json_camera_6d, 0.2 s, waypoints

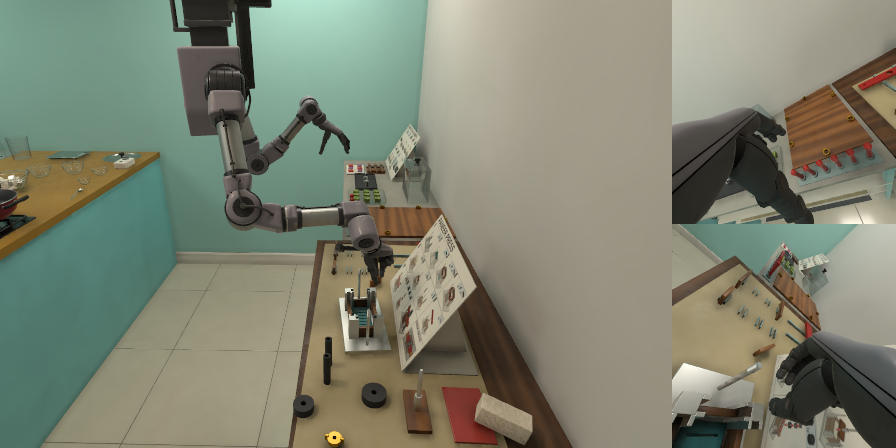R 127 162 1264, 18 92 36, 30 -40 87, 26, tips 15 26 125, 22 67 126, 5 67 125, -11 40 66, -27 37 59. L -8 -317 1788, 0 91 42, -98 8 -19, 96, tips 15 12 123, 26 -105 124, 5 -106 125, -16 -106 122, -40 -102 103. Base. Camera 788, 0 -91 -41
{"right": {"position": [0.127, 0.162, 1.264], "rotation": [-0.936, 0.050, 0.350, 0.302, -0.399, 0.866], "gripper": 0.026, "thumb": [0.015, 0.026, 0.125], "index": [0.022, 0.067, 0.126], "middle": [0.005, 0.067, 0.125], "ring": [-0.011, 0.040, 0.066], "little": [-0.027, 0.037, 0.059]}, "left": {"position": [-0.008, -0.317, 1.788], "rotation": [0.209, 0.407, -0.889, -0.978, 0.085, -0.191], "gripper": 0.096, "thumb": [0.015, 0.012, 0.123], "index": [0.026, -0.105, 0.124], "middle": [0.005, -0.106, 0.125], "ring": [-0.016, -0.106, 0.122], "little": [-0.040, -0.102, 0.103]}, "base": [0.000, 0.000, 0.000]}

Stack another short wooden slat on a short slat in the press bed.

{"right": {"position": [0.135, 0.151, 1.288], "rotation": [-0.973, 0.201, 0.111, 0.017, -0.418, 0.908], "gripper": 0.027, "thumb": [0.015, 0.026, 0.125], "index": [0.022, 0.067, 0.126], "middle": [0.005, 0.068, 0.125], "ring": [-0.011, 0.041, 0.065], "little": [-0.027, 0.038, 0.059]}, "left": {"position": [-0.008, -0.317, 1.788], "rotation": [0.209, 0.405, -0.890, -0.978, 0.085, -0.191], "gripper": 0.096, "thumb": [0.015, 0.012, 0.123], "index": [0.026, -0.105, 0.124], "middle": [0.005, -0.106, 0.125], "ring": [-0.016, -0.106, 0.122], "little": [-0.040, -0.102, 0.103]}, "base": [0.000, 0.000, 0.000]}
